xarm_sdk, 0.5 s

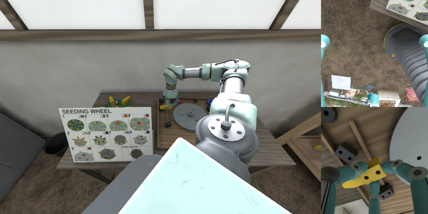R 368 -509 913, 0 0 -100, -98 21 0, 27, tips 0 -21 146, 18 11 146, -20 11 146. L 497 189 1209, 0 0 -100, 0 -100 0, 142, tips 0 82 147, 71 -41 147, -71 -41 147. Base. Head -50 46. Camera 77 -64 1442, 44 -53 -72, -77 -64 0
right.set_servo_cartesian([367.9, -508.7, 912.8, 179.9, 0.0, -102.2])
right.set_gripper_position(162)
right.move_thumb(0.0, -20.8, 146.3)
right.move_index(18.3, 10.7, 145.7)
right.move_middle(-19.7, 11.3, 146.2)
left.set_servo_cartesian([496.6, 189.0, 1208.7, -179.9, 0.1, 0.0])
left.set_gripper_position(850)
left.move_thumb(0.0, 82.0, 146.6)
left.move_index(71.1, -41.1, 146.5)
left.move_middle(-71.1, -41.0, 146.5)
base.move(0.0, 0.0, 0.0)
head.move(-50.0, 46.0)

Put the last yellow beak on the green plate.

right.set_servo_cartesian([475.1, -379.5, 910.9, 180.1, 0.2, -49.6])
right.set_gripper_position(74)
right.move_thumb(0.0, -14.4, 143.9)
right.move_index(12.6, 7.4, 143.3)
right.move_middle(-12.6, 6.1, 143.1)
left.set_servo_cartesian([496.7, 189.1, 1208.6, -180.0, 0.1, 0.0])
base.move(-0.2, -0.1, 0.0)
